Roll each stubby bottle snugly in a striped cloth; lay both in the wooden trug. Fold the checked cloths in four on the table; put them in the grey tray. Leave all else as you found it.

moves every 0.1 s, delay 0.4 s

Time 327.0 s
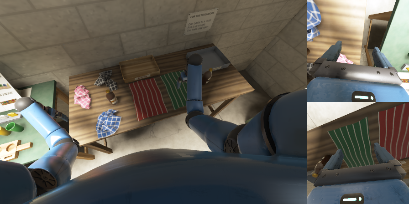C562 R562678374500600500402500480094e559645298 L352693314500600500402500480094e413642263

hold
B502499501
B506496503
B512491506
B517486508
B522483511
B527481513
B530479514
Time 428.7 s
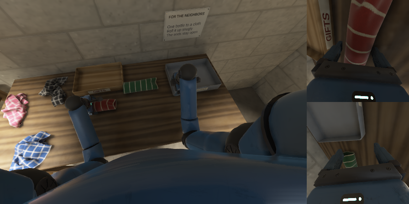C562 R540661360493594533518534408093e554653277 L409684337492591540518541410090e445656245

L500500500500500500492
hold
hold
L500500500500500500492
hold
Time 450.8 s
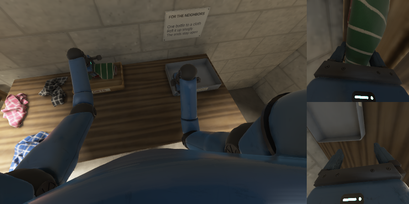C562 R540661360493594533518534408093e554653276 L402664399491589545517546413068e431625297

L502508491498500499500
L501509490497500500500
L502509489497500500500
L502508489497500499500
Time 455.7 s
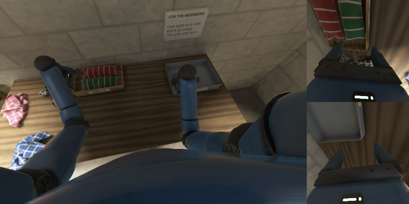C562 R540661360493594533518534408093e554654277 L382656364493595532490531405084e423635284

hold
hold
hold
hold
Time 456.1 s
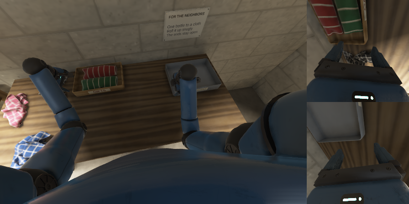C562 R540661360493594533518534408093e554654277 L377654360493594534483533407084e420636281

L500500500
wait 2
R500499500
R500496500 L500496500
R500490500e500491500 L500490500e500490501
R500483500e500482498 L500484500e500482500
R500478499e500478499 L501478500e500478500
R500475499e500479502 L501474499e499478502
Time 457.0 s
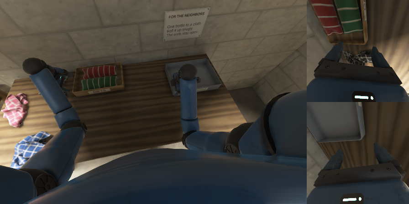C562 R540661360493594533518534408093e554653277 L377654361493594534483532407084e420636281

R500475500e500479503 L500474499e499478502
R500478500e500480500 L500479500e499479501
R500480500e500480499 L500481500e500480500
R500479500e500480500 L500479500e500479501
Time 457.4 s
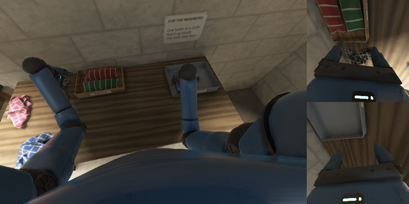C562 R540660360493594533518534408093e554655277 L377653361493594534483532407084e420637281

R500479500e500480500 L500479500e499479501
R500480500e500480499 L500480500e500480500
R500481500e500480499 L500481500e500480500
R501480500e500480499 L500480500e500480500
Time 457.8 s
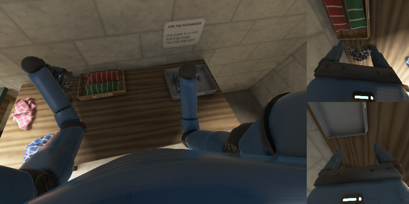C562 R540660360493594533518534408093e553654278 L377652361493594534483532407084e419636282

R501479500e500480499 L500479499e500479500
R500481499e500480498 L500481499e500480500
R500486499e501481495 L500486500e501482498
R500492500e501488496 L500492500e501488499
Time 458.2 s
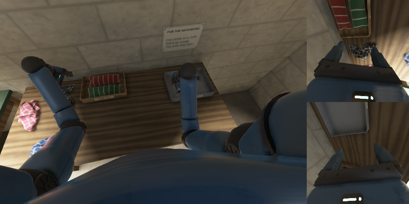C562 R540660360493594533518534408093e553654278 L377652361493594534483532407084e419636282

hold
hold
hold
hold
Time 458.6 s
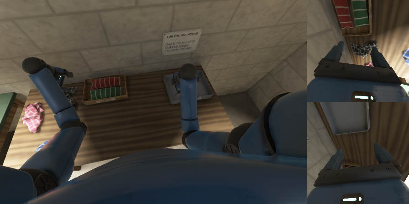C562 R540661360493594533518534408093e554654277 L377654361493594534483533407084e419636281

hold
B500501500
B499505500
B498511500
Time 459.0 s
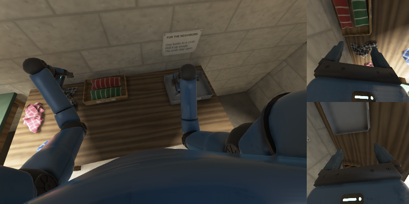C562 R540661360493594533518534408093e554654277 L377654361493594534483532407084e420636281

L499500499 B497517500
B496522500
B495527500
B495532500
B494537500
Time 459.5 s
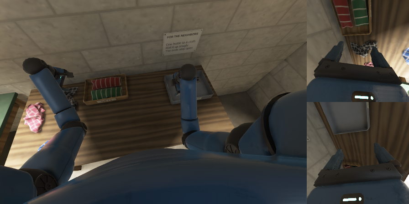C562 R540662360493594533518534408093e552654276 L376653361492594534483532407084e418635281

B493540500
B492544500
B492547500
B492549500
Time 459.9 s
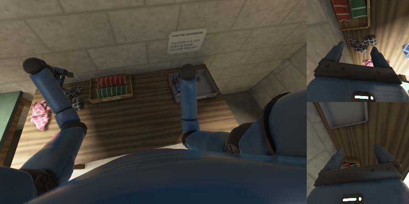C562 R540661360493594533518534408093e553654277 L377654361493594534483532407084e419636281

B491551501
B491553501
B491554500
B491554500
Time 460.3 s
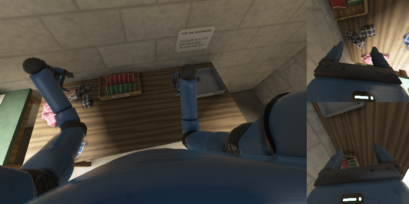C562 R540661360493594533518534408093e553653277 L377654361493594534483532407084e419636281

B490554500
B491553500
B491552500
B492550500
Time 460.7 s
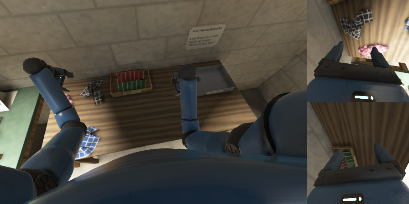C562 R540661360493594533518534408093e554654277 L377654361493594534483532407084e420636281

B492547500
B492544500
B493541500
B494537500
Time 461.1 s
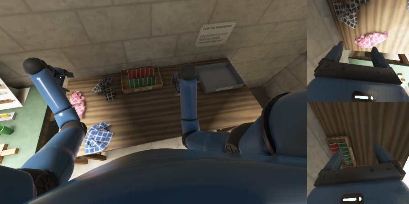C562 R540661360493594533518534408093e554654277 L377654361493594534483533407084e420636281

B495532501
B495527500
B496522500
B497517500
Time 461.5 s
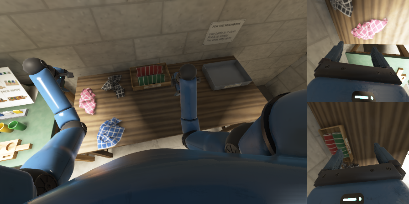C562 R540661360494594533518534408093e554653277 L377654361493594534483533407084e420636281

B498511500
B499506500
hold
hold
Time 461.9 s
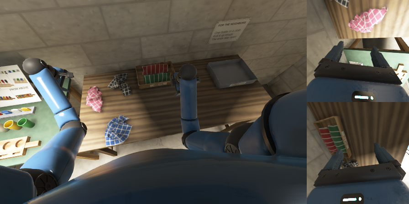C562 R541661360494594533518534408093e554653277 L377654361493594534483533407084e420636281

hold
hold
hold
hold
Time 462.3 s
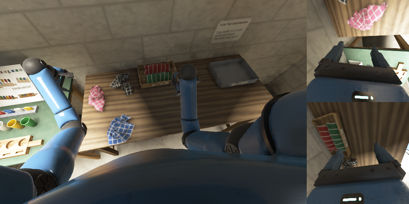C562 R540661360494594533518534408093e554654277 L377654361493594534483533407084e420636281

R496502497500502500500 L502502496500501500500
R492505495499504501494 L507506491499501500495
R486509490497507501500 L512511484497502500500
R480513486497510502488 L517516477496504500492
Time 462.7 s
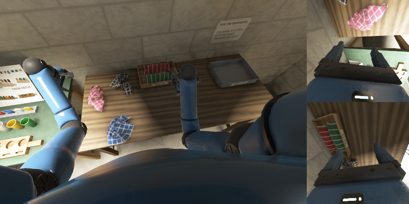C562 R540661360493594533518534408093e553653277 L377654361493594534483532407084e420636281

R474516483496513502500 L520521471496505500500
R470518480495514503482 L523524467496506500493
R468519479495515503500 L524524466495506500500
R468519479495515503493 L524524465495506500496
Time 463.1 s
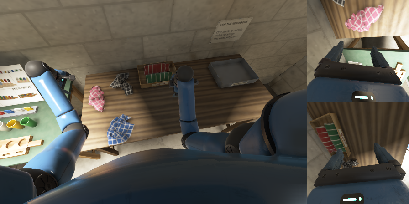C562 R537664358495595531512532406093e553654275 L380656357493594532481530407084e422638278

R469519480495515503500 L524524466495506501500
R469519480495515503494 L524525466495506501495
R469519480495515503500 L524525466495505500500
R469519480495515503494 L524524466495505500495
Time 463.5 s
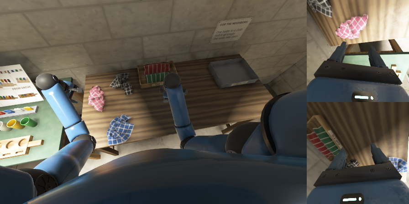C562 R524672349497597526490526404075e551655270 L390667343496596526473524407068e430647267

R469519480495515503500 L524524466495506500500
R468519480496515503494 L524524467495506500495
R468519480496515503500 L523524468495505500500
R469520481495514503496 L522524468495505500496
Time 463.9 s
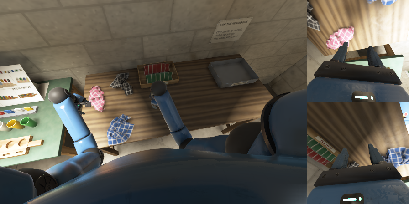C562 R510680340499598519467518407062e549655267 L400678328497598520465517408059e439653253

R469521483495513502500 L522524470495505499500
R469523483496513501496 L521524472496505499496
R469523484496512501500 L521524474496505499500
R470523484496511501496 L521524474496505500497
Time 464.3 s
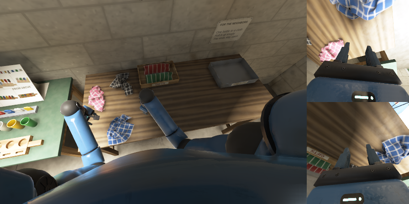C562 R496689331499599513445510417050e546655266 L411689313498599513457511410049e448656239

R471524485496511500500 L519524475496504500500
R472524486497510500497 L518524476497504499497
R476523488498508501500 L516523480497503499500
R481522490498506501500 L513523485498502500500
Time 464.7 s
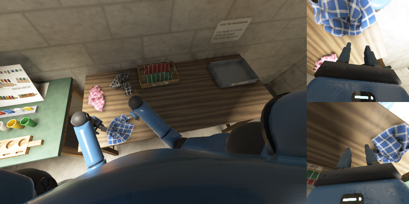C562 R482700324500600506430504429042e541654268 L421699300499600506450505413041e455656225

R487522494 L509522490499501500500
R493521497499501500497 L505521494500501499497
R496519498 L503519497
R497516498 L502517498500500500500
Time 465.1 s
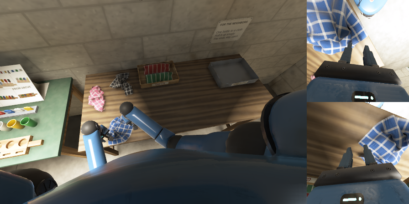C562 R470711317501600502420501440035e535652270 L429710290500600501445501416035e458655215

R498513499 L502513498
R499510499 L501509499
R500507499 L500507499
R500505500 L500505500
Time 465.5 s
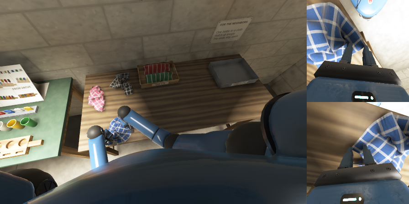C562 R466720315501600500418500443032e531651271 L432720287500600500444500417032e459654212

R501504500 L500504500
R501504500 L500503500
hold
hold
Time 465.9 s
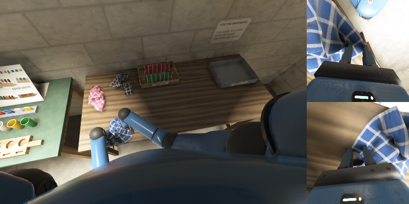C562 R465725315500600500418500443032e530651272 L432725286500600500444500417032e459654212

hold
R502504501 L500502500500500500496
R504503502
R505503503 L501502501
R505503503 L501502501500500499496
R506503503 L501502502
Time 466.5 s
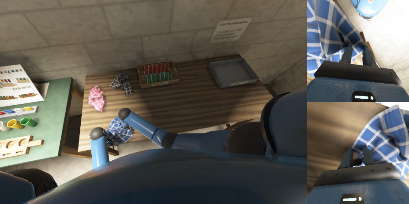C562 R465725315500600500418500443032e530651272 L432725287500600500444500417033e458654212

R506503503 L501502502500500500496
R506503503 L502502502
R506503503 L502502502500500499496
R506503502
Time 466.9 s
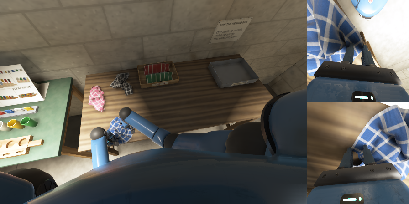C562 R466725316499600500418499442033e531651272 L432725287500600500444500417026e459654212

R506503502 L501502502500500500496
R506503503
R506503503 L501502502500500500496
R506503503 L501502502
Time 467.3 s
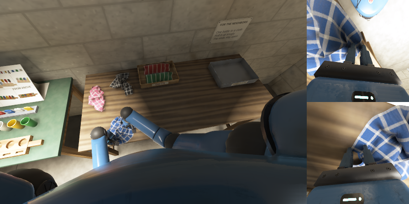C562 R467725317499600500418499442033e532651272 L433725287500600500444500417019e458654213

R506503503 L501502502500500499497
L501502502
L501502501500500500497
hold
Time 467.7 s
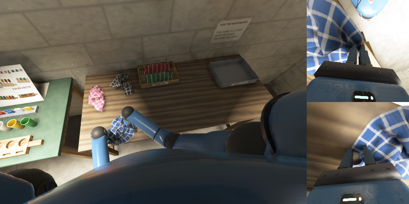C562 R469725318499600500418499442033e533651272 L433725288500600500444500417012e458654213

L500502501500500500497
hold
hold
hold
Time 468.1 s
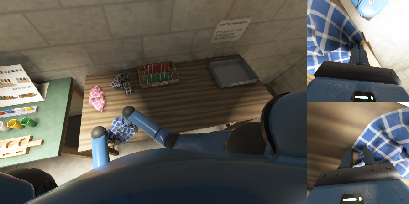C562 R470725319499600500418499442033e533652272 L433725288500600500444500417004e458654213

R502501500500500499497
R502499500 L500502500500500499505
R501497500499500501500
R499495499498500503496
R497494499496500506500
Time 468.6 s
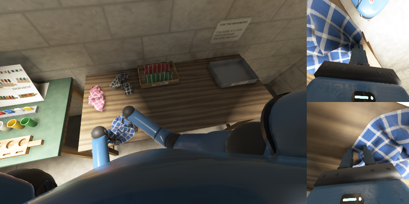C562 R470725319499600500418499442033e533652272 L433725288500600500444500417002e457654213

R495495498494500509500
R495497497493500510500
R495500497493500510500
R496502498494500507500
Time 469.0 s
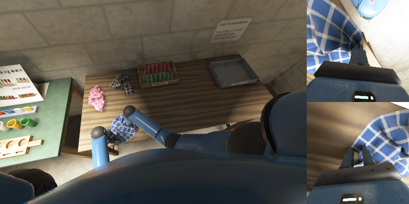C562 R470724318497600498418497443028e534652271 L433725288500600500444500417003e458654213

R498504499496500504500
R499504500 L500501501
R500504499500500501500 L501499501
R501503499500500501497 L502497501
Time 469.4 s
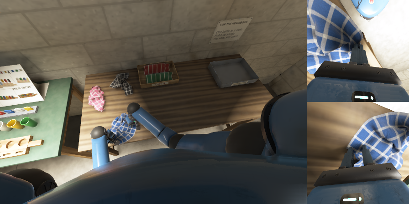C562 R468722317483598488420479444028e537653271 L433725288500600500444500417003e458654213

R504502500500500500500 L503496501
R508503499 L504497502
R511502499500500500490 L506498503
R513502499500500500503 L506498503
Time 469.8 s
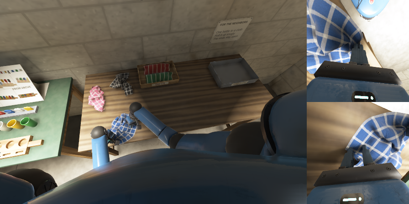C562 R468724317479597485421474445028e537653272 L433725288500600500444500417003e458654213

R513501500 L506498502
R513501500 L507498502
R512501500 L507499502
R512502500 L506499502
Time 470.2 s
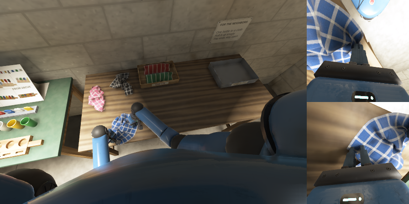C562 R470724316479597485421474444018e540653271 L435724289500600500444500417003e457654213

R510502500 L505499503
R508502500 L503499502
R505502500 L502500501
hold
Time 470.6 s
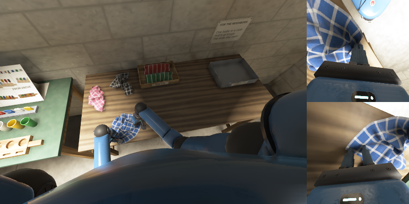C562 R476724317479597485421474444027e543654269 L438723290500600500444500417003e456654213

hold
hold
R502503500501500498500
R501503500503500495500
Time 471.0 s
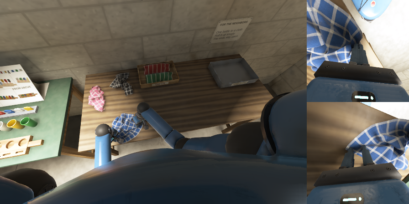C562 R479724317479597485421474444027e545655267 L440723290501600500444500417003e455654213

R501504499504500493500
R501504499505500491500
R500504499506500490500
R500504500507500491500
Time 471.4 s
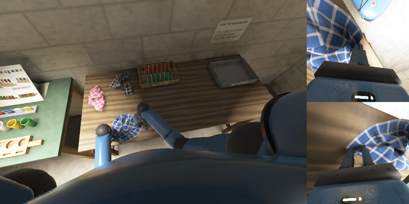C562 R479724317481597487421477444027e545655267 L440723291501600500444501417003e455654213

R500504500505500493500
R500503499504500495500
hold
hold
